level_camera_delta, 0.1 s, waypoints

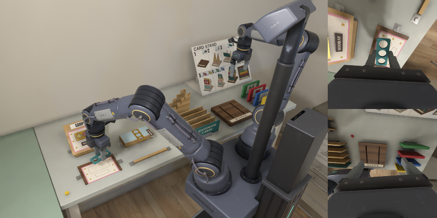R 418 702 1323, 0 100 0, 76 0 65, 110. L -254 871 848, 0 100 0, 72 0 -70, 35. Base. Camera 932, 1 59 81, 100 -2 0

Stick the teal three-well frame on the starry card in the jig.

R500501501 L494505493500510500495 B500500500
